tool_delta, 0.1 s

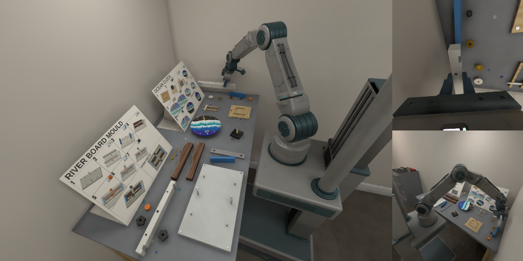R 154 606 1159, -16 94 31, -35 24 -91, 22. Base. Camera 704, -6 66 75, 100 9 0

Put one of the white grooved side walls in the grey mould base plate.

R514500493500500500478 B500500500
